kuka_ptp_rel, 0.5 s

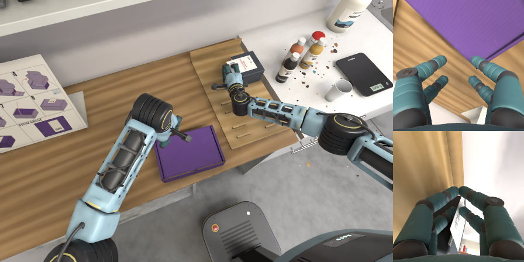R joints 61 7 -84 44 -16 -53 102, 754 -134 985, 92 -26 -28, 27 -8 96, 0, tips 18 -6 132, 19 7 132, -19 8 132, -19 -8 131. L joints 74 48 -71 98 75 -87 -5, 540 203 1061, 20 -8 -98, -60 78 -18, 35, tips 19 25 131, 19 -25 131, -19 -25 131, -19 25 131. Torso joints 797. Base. Camera 282 208 1638, 36 -15 -92, -37 -93 1

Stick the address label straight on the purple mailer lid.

R: PTP_REL {A1 -0.42, A2 4.14, A3 1.34, A4 6.46, A5 -3.89, A6 -0.86, A7 8.06}
R: SET_thumb({thumb_x 0.0, thumb_y 4.0, thumb_z -1.9})
R: SET_index({index_x 0.0, index_y -5.7, index_z -2.9})
R: SET_middle({middle_x 0.0, middle_y -3.8, middle_z -3.0})
R: SET_ring({ring_x 0.0, ring_y 2.8, ring_z -2.8})
L: PTP_REL {A1 0.02, A2 0.04, A3 0.02, A4 0.10, A5 0.01, A6 -0.04, A7 0.05}
L: GRIP(35.0)
